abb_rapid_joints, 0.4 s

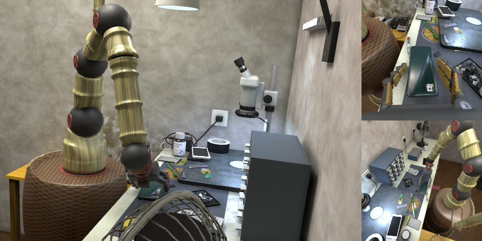R joints 42 11 32 114 34 70 8, 332 -70 28, -8 78 -62, 97 19 12, 90. Torso joints 27. Camera 698 -1161 519, -24 95 -22, 96 26 8
MoveAbsJ [41.6,10.8,31.7,113.6,34.4,70.4,8.0], vmax, fine, tool0;
g_MoveTo 90.2;
Set_torso [27.0];

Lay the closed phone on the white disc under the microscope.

MoveAbsJ [41.5,10.6,31.8,113.8,34.3,70.1,8.0], vmax, fine, tool0;
